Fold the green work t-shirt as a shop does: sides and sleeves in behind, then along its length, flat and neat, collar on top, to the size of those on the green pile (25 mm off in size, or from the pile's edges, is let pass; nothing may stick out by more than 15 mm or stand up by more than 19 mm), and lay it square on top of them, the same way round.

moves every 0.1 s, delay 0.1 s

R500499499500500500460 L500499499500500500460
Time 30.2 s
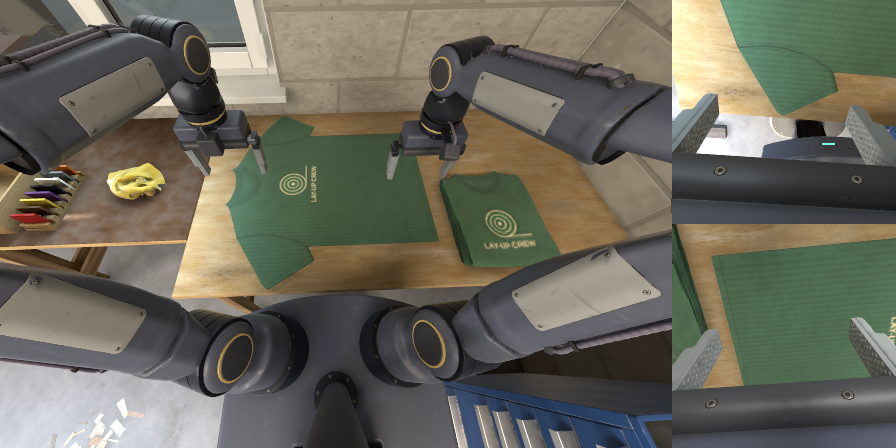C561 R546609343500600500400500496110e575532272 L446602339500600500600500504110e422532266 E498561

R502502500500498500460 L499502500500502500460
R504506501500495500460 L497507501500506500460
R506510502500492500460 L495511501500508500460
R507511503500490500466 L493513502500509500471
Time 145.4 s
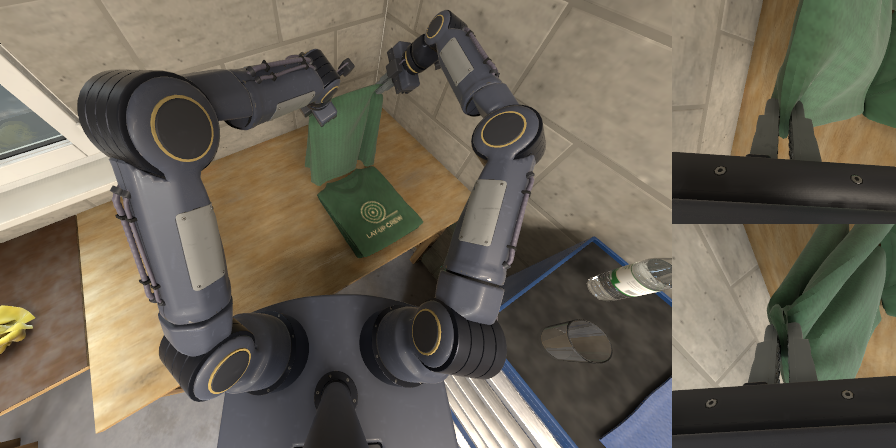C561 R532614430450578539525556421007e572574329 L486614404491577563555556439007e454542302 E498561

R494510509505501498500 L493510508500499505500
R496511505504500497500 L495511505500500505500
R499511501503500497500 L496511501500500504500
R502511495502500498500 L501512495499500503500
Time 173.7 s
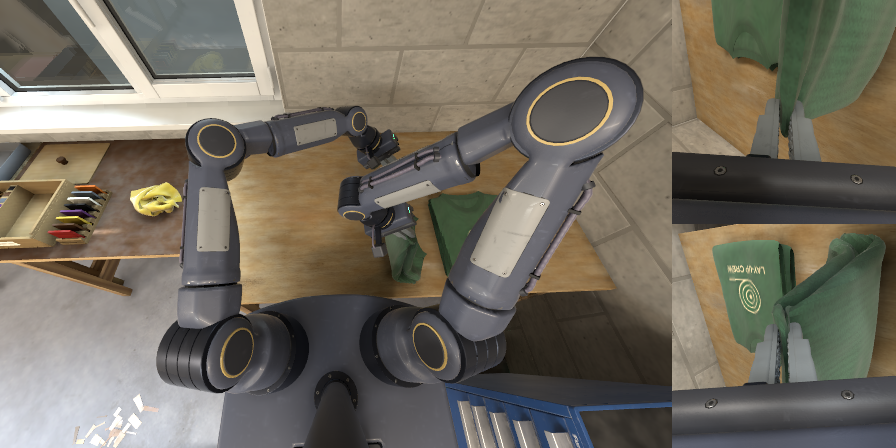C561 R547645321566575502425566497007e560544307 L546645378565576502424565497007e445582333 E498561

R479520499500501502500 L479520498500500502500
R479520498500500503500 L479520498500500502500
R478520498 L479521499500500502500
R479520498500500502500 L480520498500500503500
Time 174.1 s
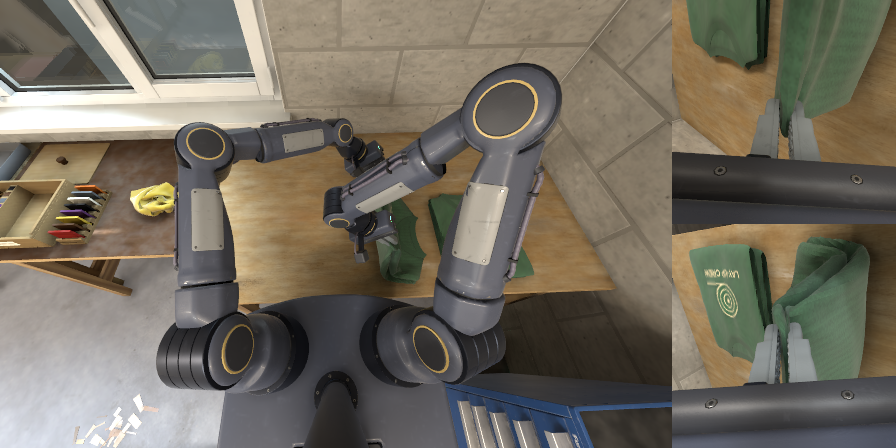C561 R538655321563577502423563498007e552550316 L536655378563577502423563497007e438585333 E498561

R479521498500500503500 L479520498
R480521498500500503500 L478520498501500502500
R479520498500500503500e483518514 L479520498501500502500
R480520498e484519513 L480520498500501503500
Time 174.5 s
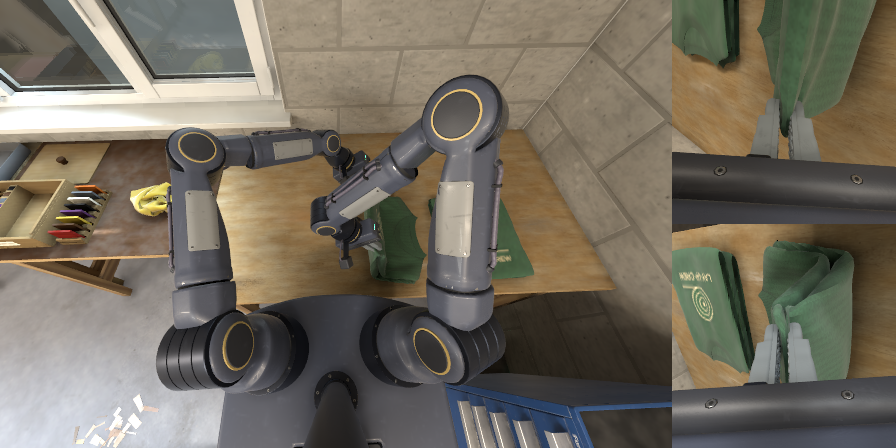C561 R530663321561579502421561498007e543557322 L528663377561579502421561497007e433588333 E498561

R480520499500500503500e483518510 L480520499500500503500
R480519499e483517509 L480519499500500503500
R480519498501500503500 L480519498
R480519498500500503500 L480520498500500502500
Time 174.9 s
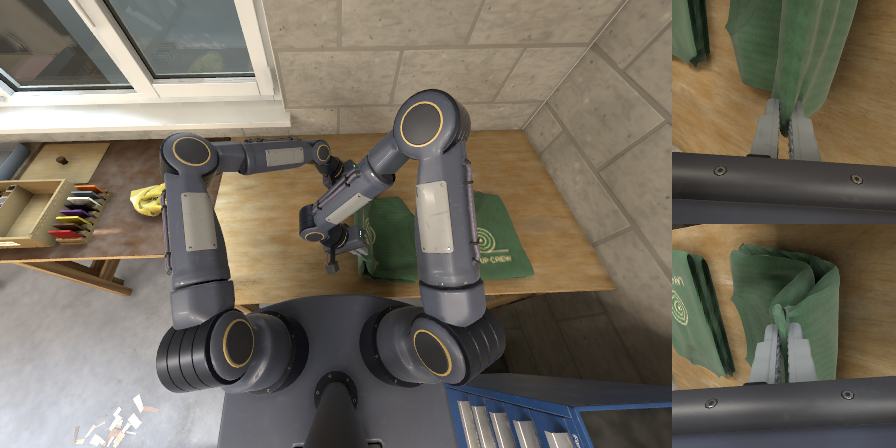C561 R520673320558581501419558497007e535565327 L518673377558582502418558497007e428591333 E498561

R481519498500500503500 L481519498500500503500
R482518498 L482517498500500503500
R483517498500500503500 L483517498500500502500
R483516499500500503500 L483517499500500503500
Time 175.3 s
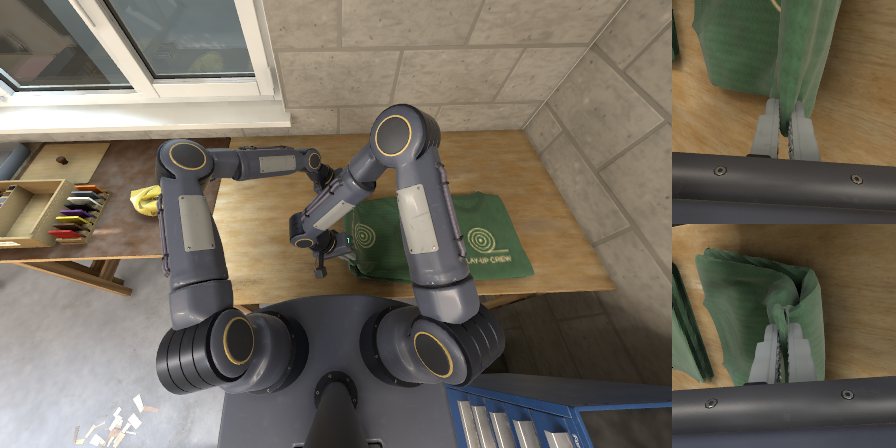C561 R512682320556583501417556498007e527572329 L510682377555584502416555497007e424594333 E498561

R483516499500500503500 L483516499500500503500
R484516498500500503500e490516504 L484515499500500503500
R485514498500500503500e491515503 L485514498
R486513499e491514502 L486513499500500502500
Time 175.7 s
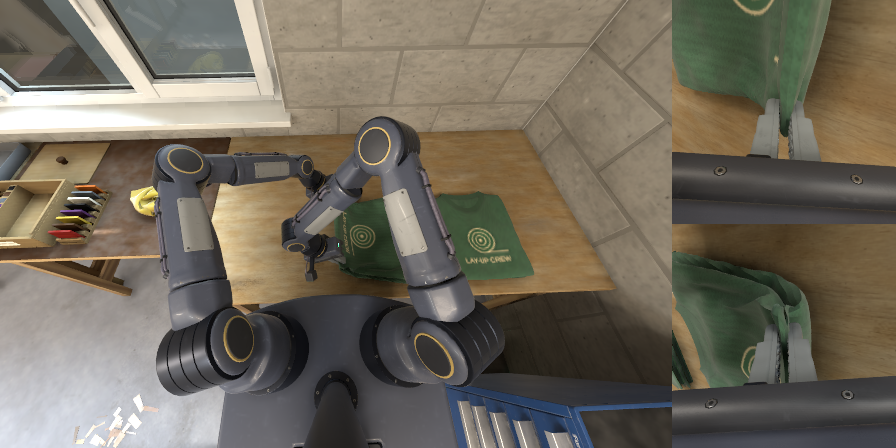C561 R504689320552585501415552497007e522579331 L503689377552586502415552497007e422597333 E498561

R486513499501500502500 L486513498
R487512499 L487512499
R489511499 L489511499500500501500
R490510498 L490510499
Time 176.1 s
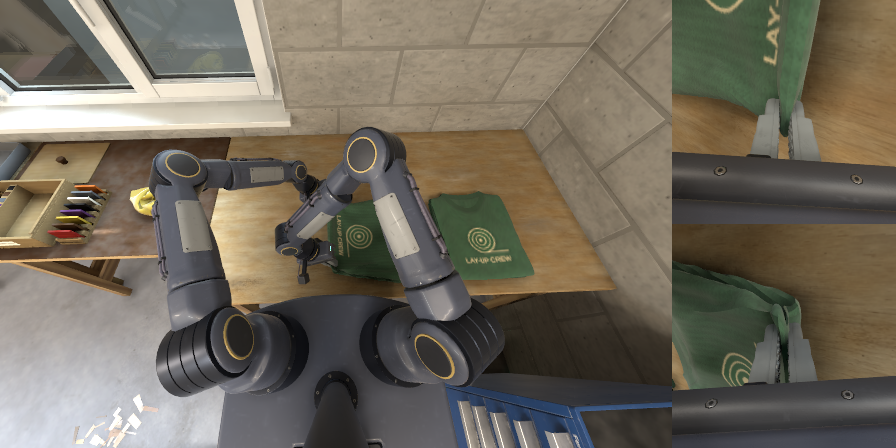C561 R499694320550587502413550498007e517584331 L497694376550586502414550497007e418600332 E498561

R491509498 L491509498
R495505499
L499500499
hold
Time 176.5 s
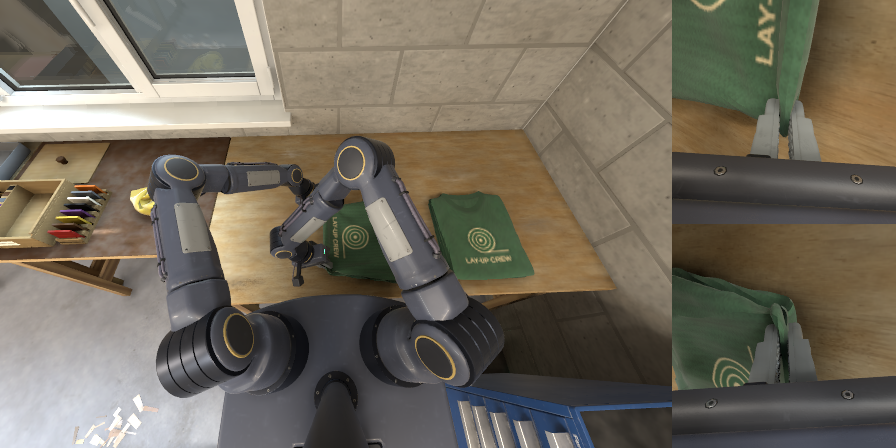C561 R494699319550586502414550498007e514588330 L493699376550587502413550497007e417602331 E498561

hold
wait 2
L501500500
R501500500 L502500500
hold
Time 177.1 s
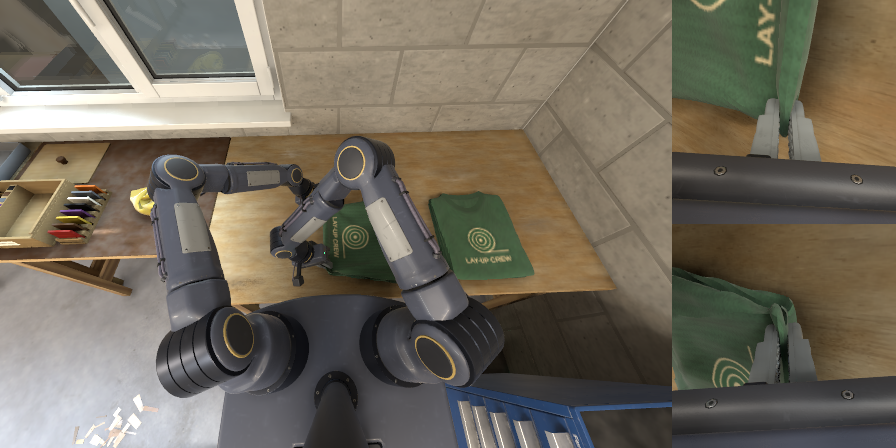C561 R494699319550587502413550498007e514588331 L493699376550587502413550497007e417602331 E498561

hold
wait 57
R501499499500500500524 L500499499500500500523
hold
hold
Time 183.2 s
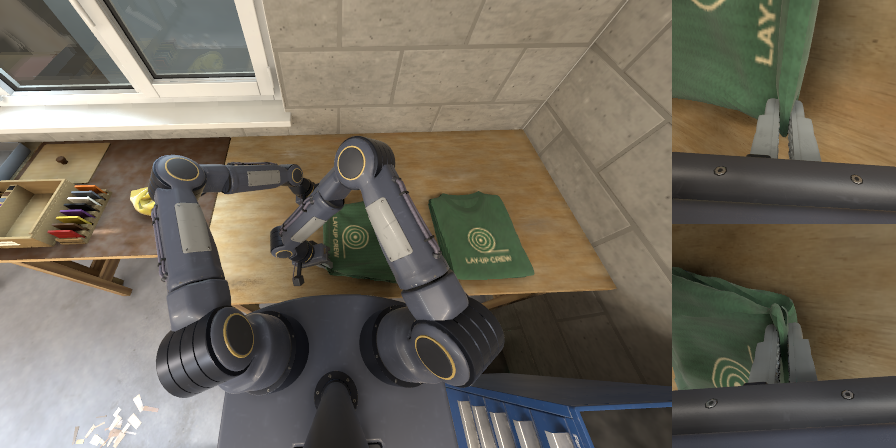C561 R495699320550587502413550497007e514588331 L493699376550587502413550497007e417603332 E498561

R501500499
hold
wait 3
R500499499
R500498499 L500498499
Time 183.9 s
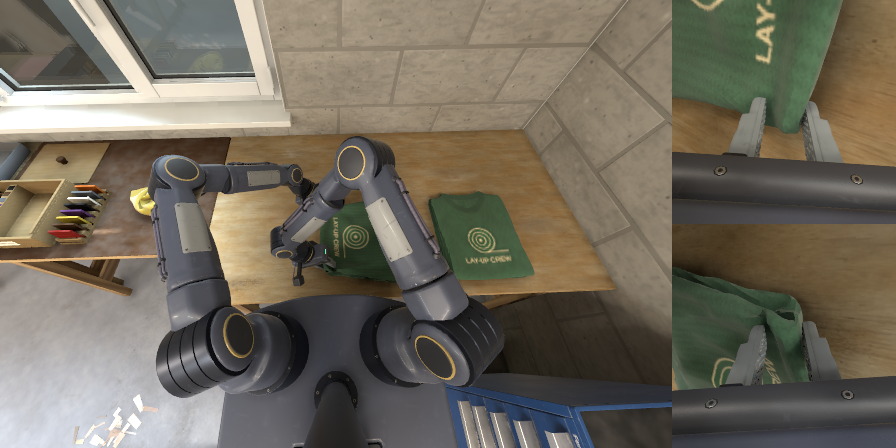C561 R495699320550587502413550498031e514588331 L493699376550587502413550497030e417603332 E498561

R499496499 L499496499
R497493499 L497493499
R494489499 L495489499
R492485499 L493485498
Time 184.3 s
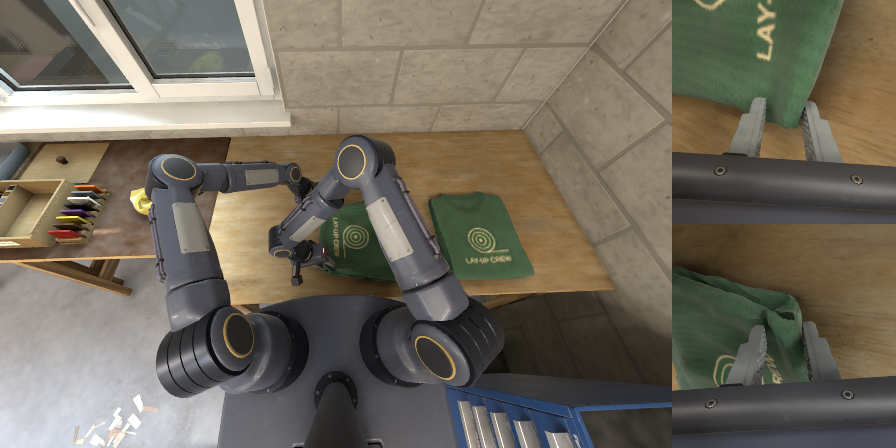C561 R493697320550587502413550497031e514587330 L492697376550587502413550497030e416601331 E498561

R491483499 L491483498
R490481499 L490481499
R491480499499499500500e503492499 L490481499500499500500
R496479499498496502500e510490501 L493484499497495501500
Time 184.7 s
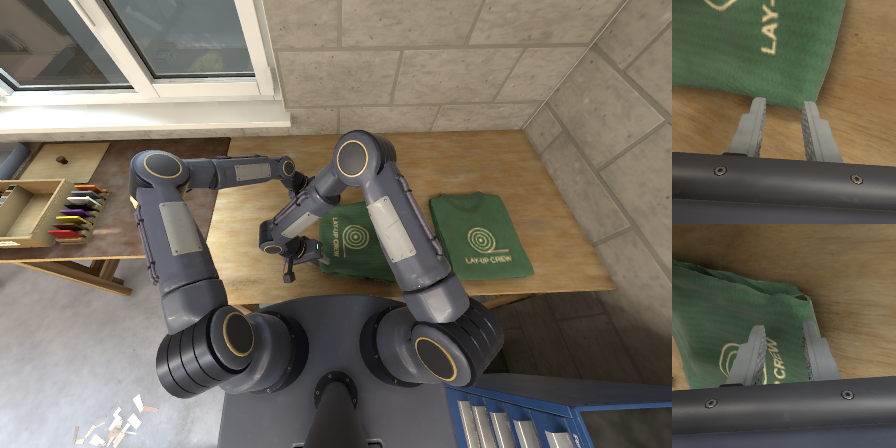C561 R489689319550587502413550497031e513583328 L488689376550587502413550497030e412597329 E498561

R500480499496493503500 L497489499495491503500
R503481499495491503500 L498490498494488503500
R504484499495491503500 L497489497493488503500
R505490499495491503500 L497489497493488504500
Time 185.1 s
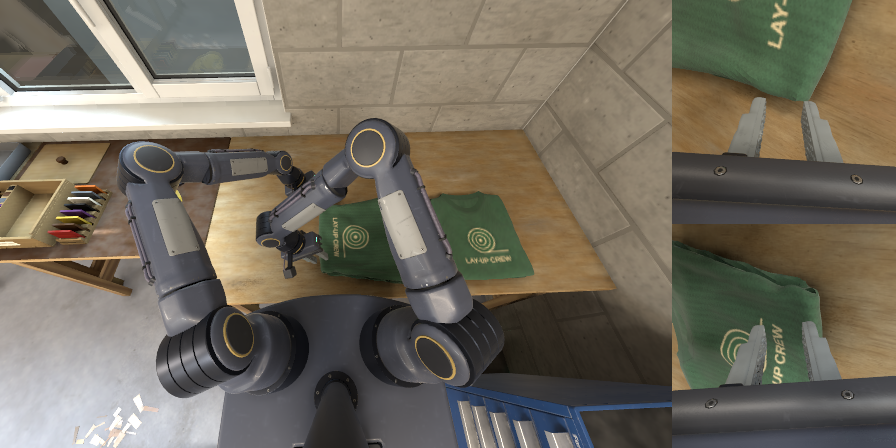C561 R489681319546589502412546485031e518577329 L485684376547588502413546481030e413590327 E498561

R509494500495490504500 L497489497493486504500
R513496499495489504500 L497488497493486504500
R517495498495489504500 L496488496493486504500
R521496498495489504500 L496489496494485504500
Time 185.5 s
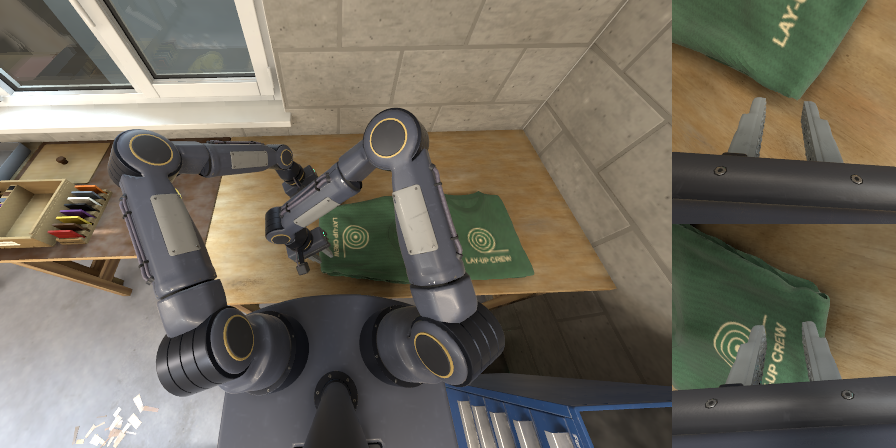C561 R493678319541591501414539468031e526574330 L483680375541591501417538458030e416582326 E498561

R525497499495489504500e531494504 L496489495494485504500
R530497498495488504500e535494503 L496490494493484504500
R533497498495488504500e537492500 L496490492494484504500
R535497498496488504500e538491498 L496489490494484504500
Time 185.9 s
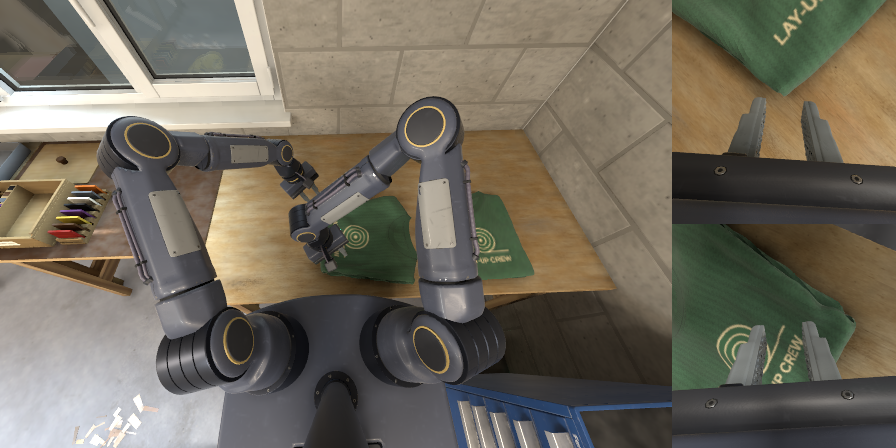C561 R505677319535594501419530450031e539570331 L481675373535594502428528436030e420574324 E498561

R536497497496488504500 L495489489494484504500
R537498497496488504500 L495490488494484504500
R537499498496488504500 L495491486495483504500
R535499498496487504500 L496491485495483505500
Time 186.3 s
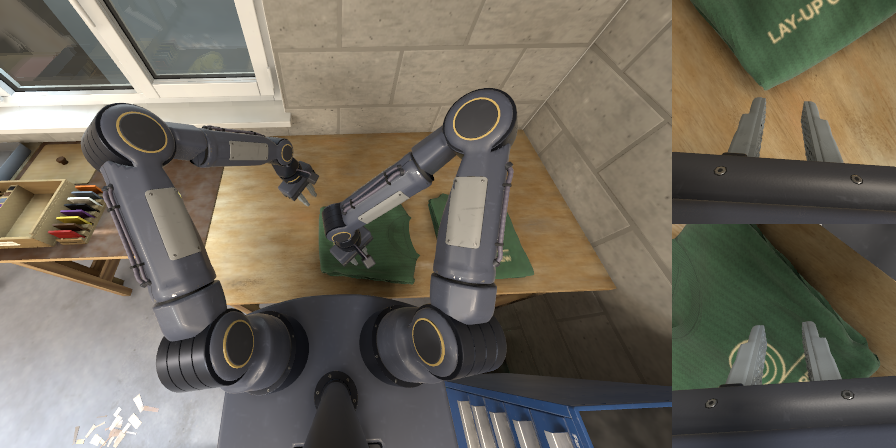C561 R518676318529596501427523436031e556566328 L479672369530595501443519420030e423566320 E498561

R532499498497487504500 L496491485495483505500
R531500498497487504500e537495485 L496492485495483504500
R530501498497487504500e536497483 L497493485496483504500
R530502499497487504500e534495481 L498494485496483504500
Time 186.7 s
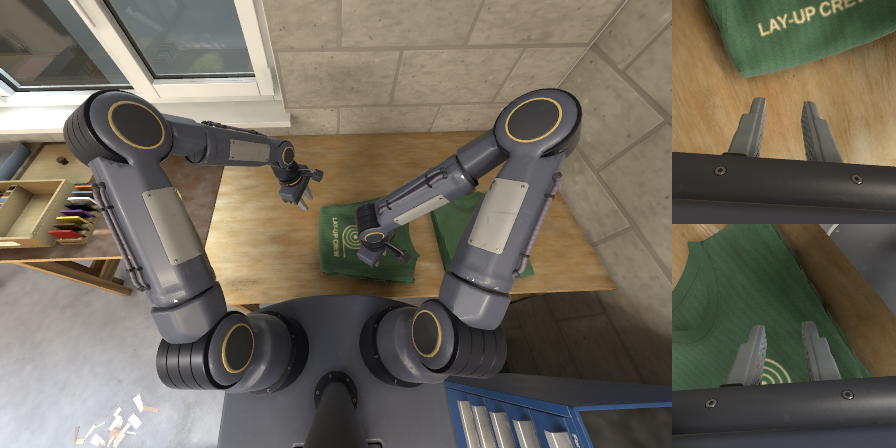C561 R535676318522598501442513420031e573562322 L477668362522597501469508405030e428558316 E498561

R530502499497487504500e531495479 L499495485496483504500
R530503499498487504500 L500495486497483505500
R529504498498487504500 L501496487497483505500
R528505498498488504500 L501496486497483504500
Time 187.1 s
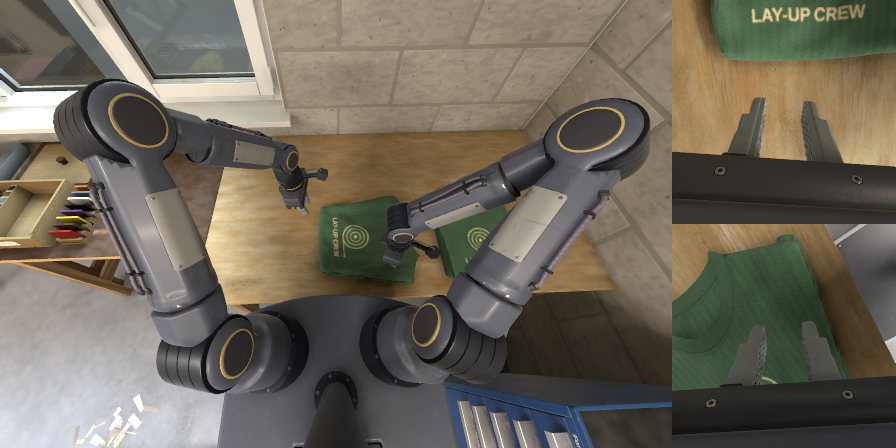C561 R546677317516599500456507410031e587560313 L476666357516599501491503400030e434552312 E498561

R526506498498488504500 L501497486498483504500
R525506498499488504500 L502497487498484504500
R523506499499488504500 L502497487498484504500
R521506499499488503500 L502497487498485504500
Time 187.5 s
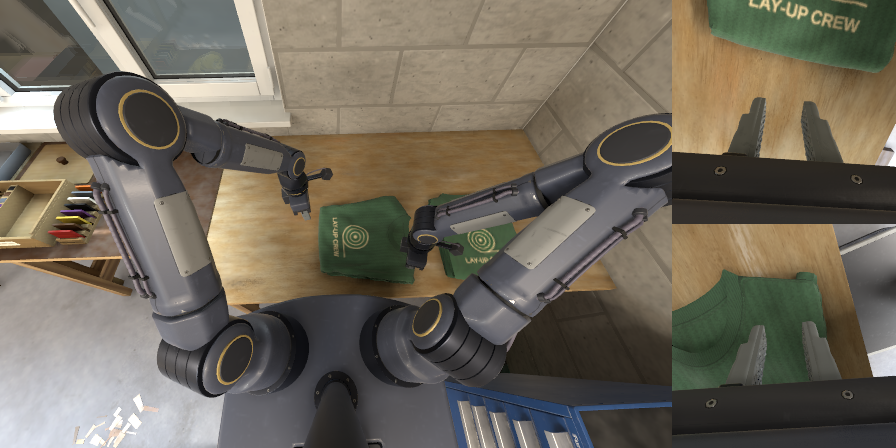C561 R559680317509600500475502403031e596558303 L477664351509600501519499402030e440547309 E498561

R520506498500488503500 L502498488499485504500
R517507498500489504500 L503498488499485503500
R515508498500490503500 L503498488499486503500
R513510499500490503500 L502499490500487503500
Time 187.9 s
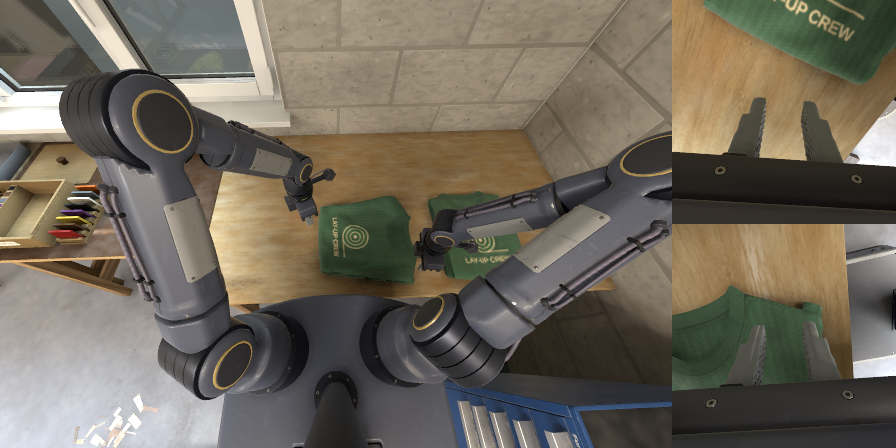C561 R567683317504600500491500400031e601558297 L478664346504600500539499408030e446544305 E498561

R510510498500491503500 L502500491500489503500
R505506499 L501499494500494502500
R501501499
hold
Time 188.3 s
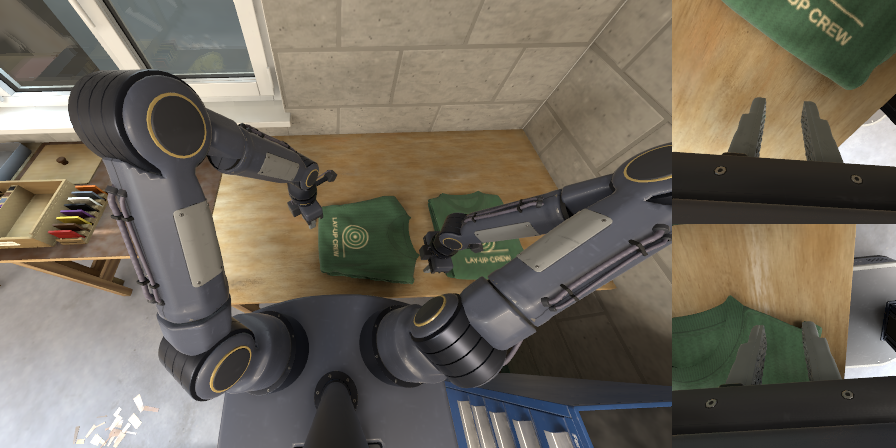C561 R571687316500600500503500400031e605561296 L479663343500600501553501415030e451543303 E498561

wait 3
L499500499
R498499499
hold
R499499499500499500500
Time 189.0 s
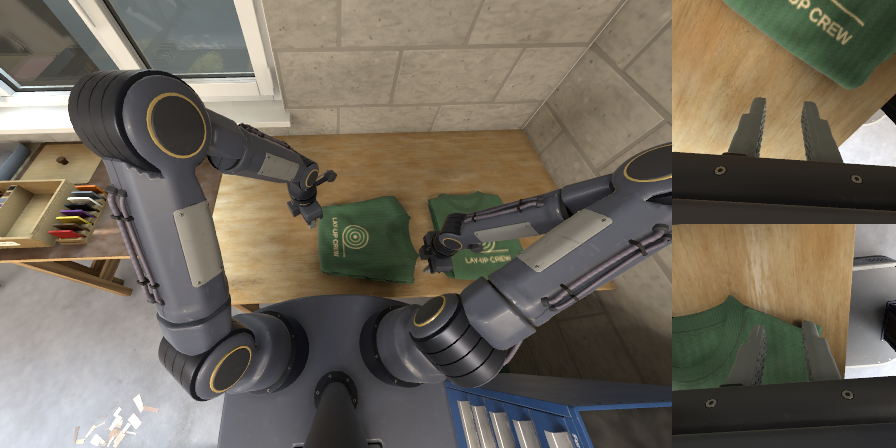C561 R571687316500600500503500400031e605561296 L479663343500600500553501415030e451543303 E498561

hold
R499500499500500500500
R498504502500503500500
R497509507500508500500e505514510
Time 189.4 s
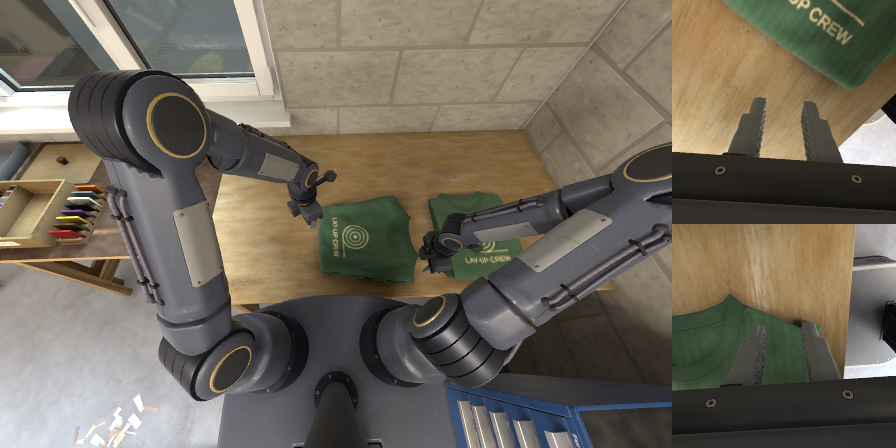C561 R571687316500600500503500400031e605561296 L479663343500600500553501415030e451543303 E498561

R496515511500512500500
R495521514500514500500
R494523513500515500500
R495524511500515500500
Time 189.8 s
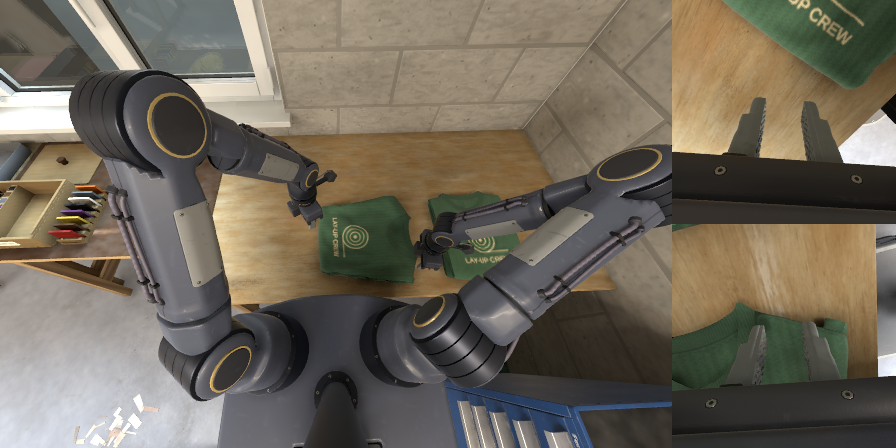C561 R569695322499600500484500401031e607569302 L479664343500600501553501415030e451543303 E498561

R497521508500512499500
R498516505500507499500
R498511503501504500500
R499507501
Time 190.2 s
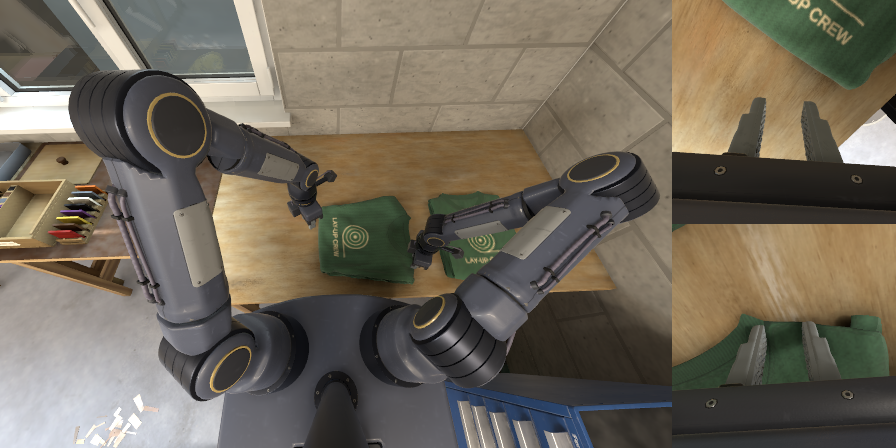C561 R568704325500600499470499405031e607579309 L479664343500600501553501415030e451543303 E498561

R500504499
R500501499
R500501499
hold
R501501499
R503501499
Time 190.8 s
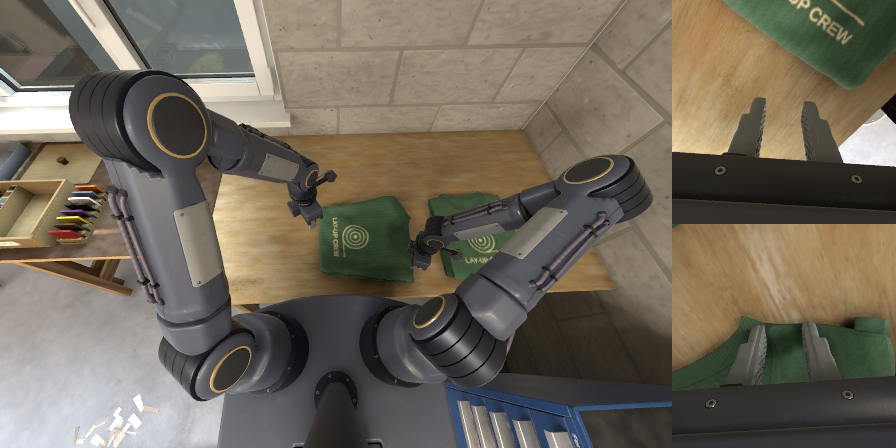C561 R568706325500600500468500405031e608581310 L479664343500600501553501415030e451543303 E498561

R506501499
R509501499
R512501499
R514501499
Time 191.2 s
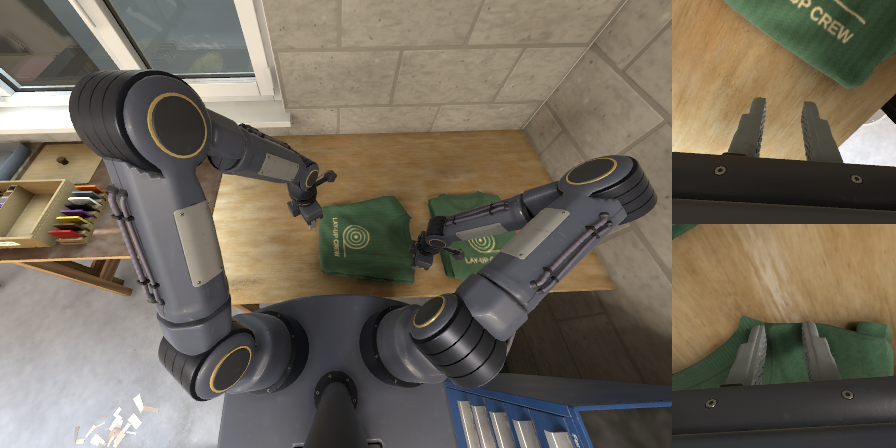C561 R570706326499600500468500405031e609581309 L479664343500600500553501415030e452543303 E498561

R515500500
R516500500
R515501499e506500492
R515500499
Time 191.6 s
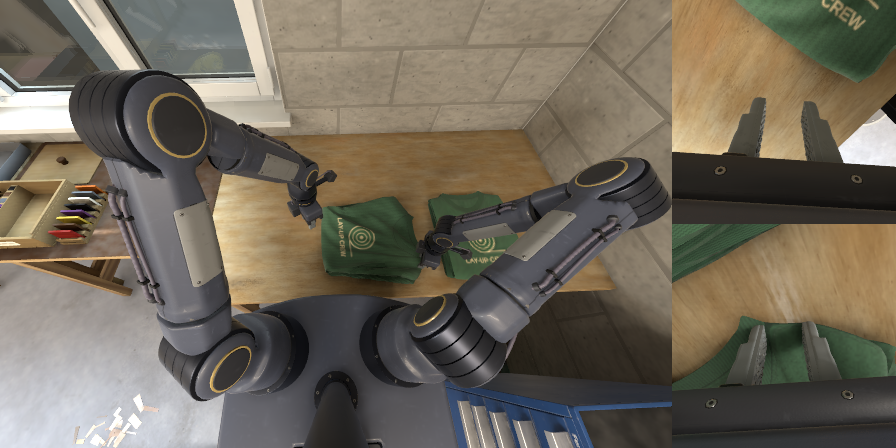C561 R576706326499600500469500405031e610579306 L479664343500600500553501415030e451543303 E498561

R514500499
R512501499
R508500499
R505500499
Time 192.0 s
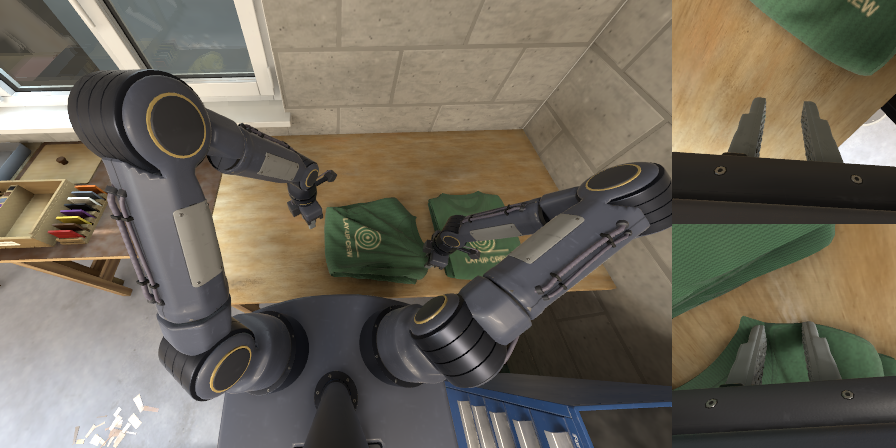C561 R582706326499600500469500405031e612578303 L479663343500600500553501415030e451543303 E498561

R503499499
R502497499
R499491496500497500500
R495482492500494500500
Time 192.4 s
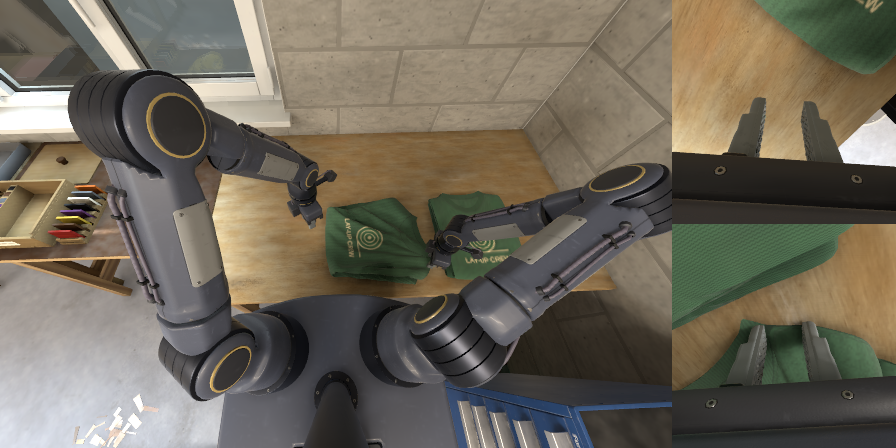C561 R583705326500600500469500405031e612577302 L479663343500600500553501415030e451543303 E498561

R490476486500490500500
R485474479500487499500
R481477474500486500500
R480482472500487500500
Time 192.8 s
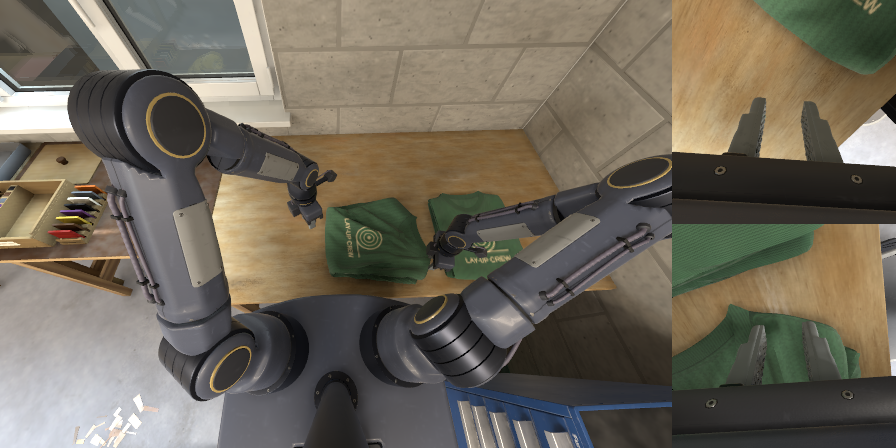C561 R579696320500600500482500402031e609568298 L479663343500600500553501415030e451543303 E498561

R482489474500488500500
R485495479500490500500e501500498
R491499487500493500500e503503500
Re502502501
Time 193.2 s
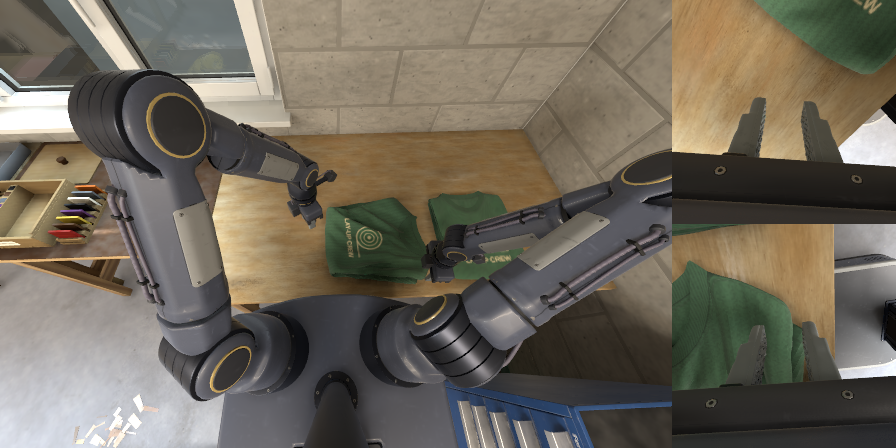C561 R572691310500600500500500400031e607564296 L479663343500600500553501415030e451543303 E498561

hold
hold
R500500500500501500514
R503504507500504500500
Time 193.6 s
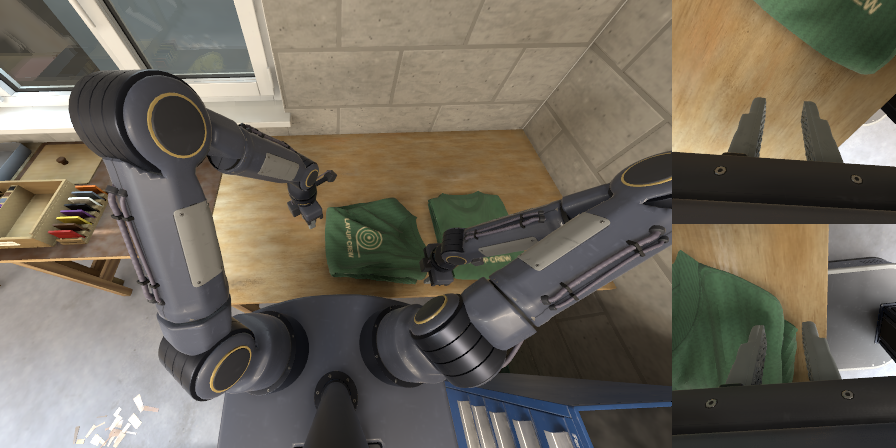C561 R571691309500600500503500400031e608564296 L479664343500600500553501415030e451543303 E498561

R507509514500507500500
R509515518500510500500
R509518519500511500500
R507518515500509500500
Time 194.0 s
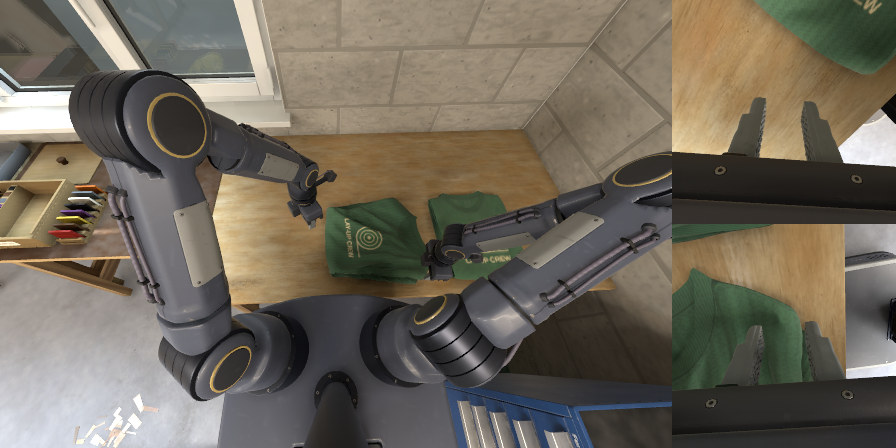C561 R574695314500600500493500400043e609568298 L479664343500600500553501415030e451543303 E498561

R505517510500507500500
R502514505
R501511501
R500508500
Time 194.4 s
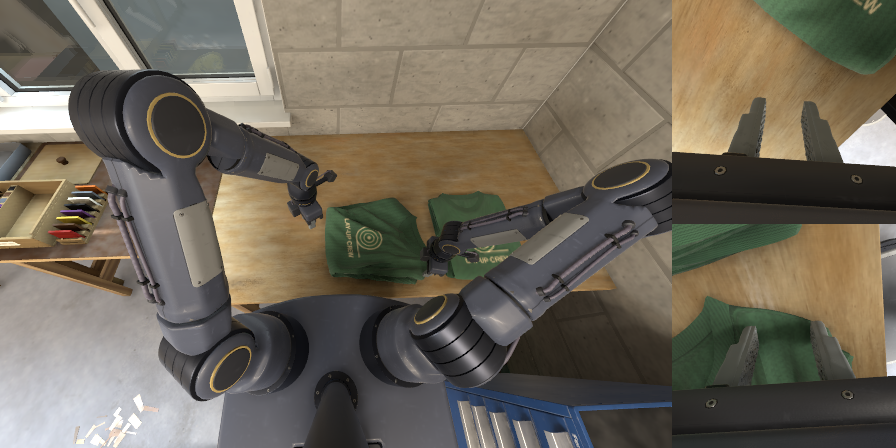C561 R576703319499600499483499402045e611576302 L479664343500600501553501415030e451543303 E498561

R499505499
R499502499
R499501499
hold
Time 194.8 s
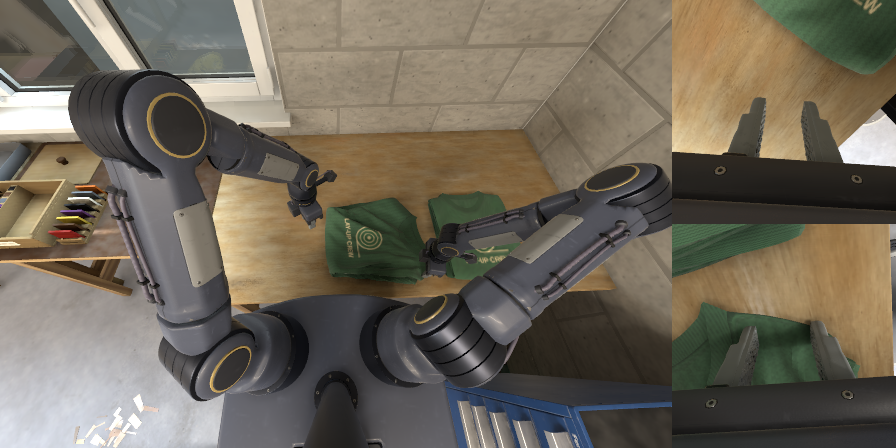C561 R577706319500600500483500402045e612579303 L479663343500600501553501415030e451543303 E498561

hold
hold
R499501499500501500497 L500500497500494500514
L501500495500489500500
L502500493500487500500
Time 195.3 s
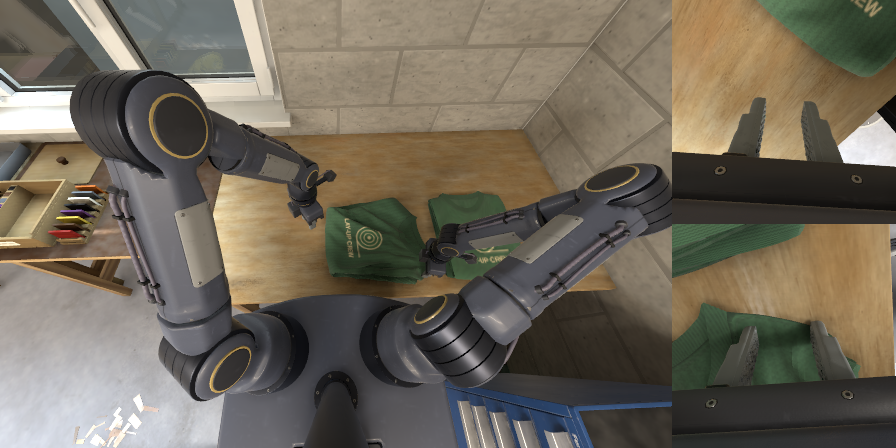C561 R577706319500600500482500402045e612579303 L479664342500600500556500417030e452543303 E498561

L502500493500486500500
L503500493500485500500
L503500492500485500500
L503500491500484499500
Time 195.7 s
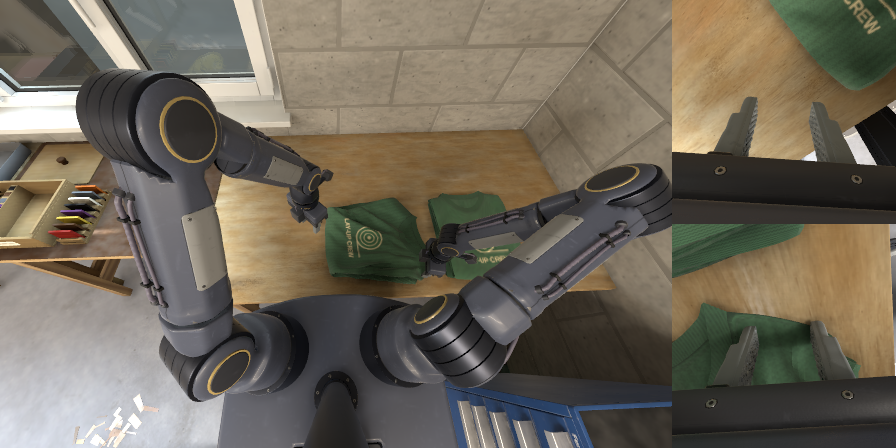C561 R577706320500600500482500402045e612579304 L481664339500600500574501433044e455542301 E498561

L503501492500484499500
R500501499500500500497 L503501492500484500500
L503501491500483500500
R499501498500500500497 L504500491500483500500
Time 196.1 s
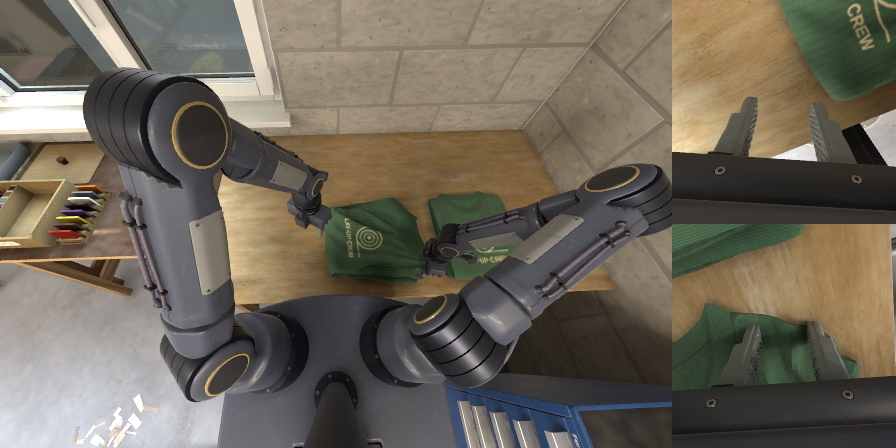C561 R577706320499600500482500402039e612579303 L482664336500600500588500453044e459541299 E498561

L505500492500483500500
R499501499499500500497 L505501491500483500500
L504501491500482500500
R499501499500500500497 L505500491500482500500
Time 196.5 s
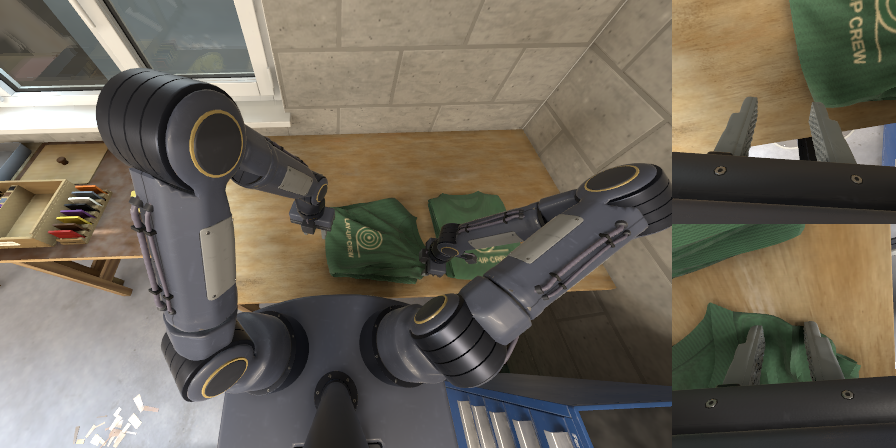C561 R577706320499600500482500402033e612579304 L485665332500600500598500478044e463540297 E498561

L505500491500483500500
R499501498500500500497 L505501491500482500500
L505501492500482500500
R499501498499500500497 L505501491500482500500
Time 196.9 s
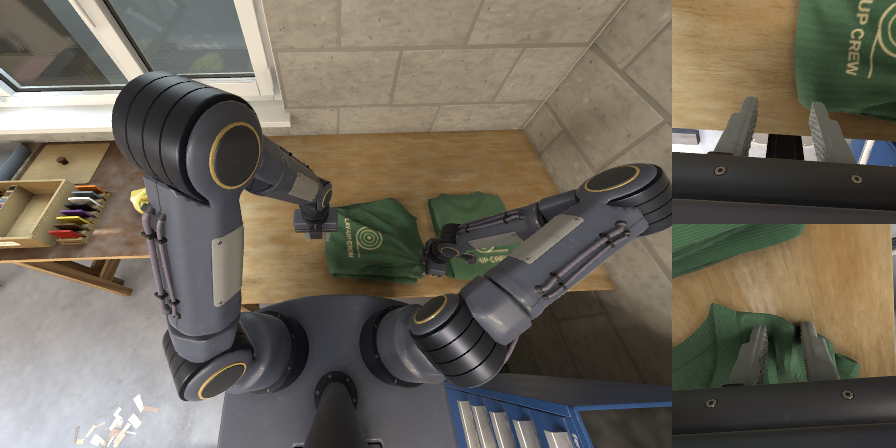C561 R577706320499600500482500402028e612579304 L487665329500600500600500506044e468539294 E498561

L505501491500483500500
R500501498500500499497 L505501492500483499500
L505501493501483499500
R499501499500500500497 L505501493500483500500
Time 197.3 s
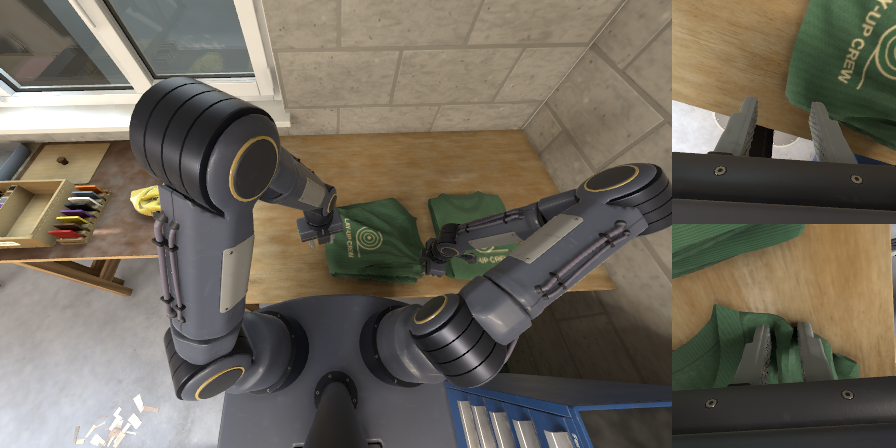C561 R577706320500600500482500402023e612579304 L490666326500600500595500532044e473539291 E498561

L506501492500484500500
R499501498499500500497 L505501493500485500500
L504501494500485500500
R499501499500500500497 L504501494500485500500
